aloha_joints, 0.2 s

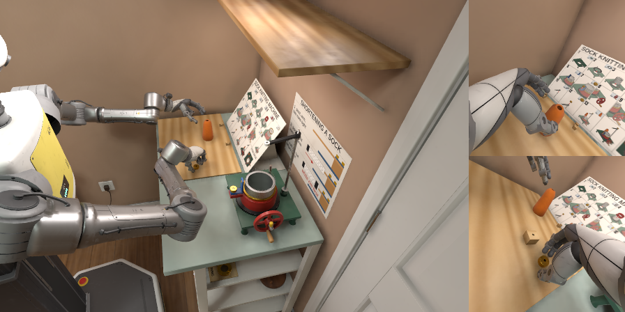R joints 61 4 -88 85 15 -60 75, 551 255 28, 11 8 -99, 79 60 14, 38, tips 14 24 134, 25 78 135, 7 79 136, -11 43 71. L joints -2 54 -11 107 14 -36 111, 636 486 136, 64 -50 -57, -62 -79 0, 68, tips 12 -9 133, 26 -93 135, 7 -93 135, -11 -43 71. Torso joints 738. Base. Camera 345 -651 898, 30 69 -66, 93 -37 4
[-0.028, 0.950, -0.185, 1.876, 0.244, -0.630, 1.942, 0.66, 0.012, -0.009, 0.133, 0.026, -0.093, 0.135, 0.007, -0.093, 0.135, -0.011, -0.043, 0.071, 1.066, 0.070, -1.535, 1.475, 0.259, -1.052, 1.313, 0.37, 0.014, 0.024, 0.134, 0.025, 0.078, 0.135, 0.007, 0.079, 0.136, -0.011, 0.043, 0.071, 0.738, 0.000, 0.000, 0.000]

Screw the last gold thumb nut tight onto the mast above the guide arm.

[-0.027, 0.950, -0.185, 1.874, 0.246, -0.629, 1.942, 0.66, 0.011, -0.009, 0.133, 0.026, -0.093, 0.135, 0.007, -0.093, 0.135, -0.011, -0.044, 0.071, 1.063, 0.068, -1.537, 1.470, 0.254, -1.048, 1.315, 0.32, 0.015, 0.028, 0.134, 0.025, 0.075, 0.135, 0.007, 0.074, 0.136, -0.011, 0.043, 0.071, 0.738, 0.000, 0.000, 0.001]
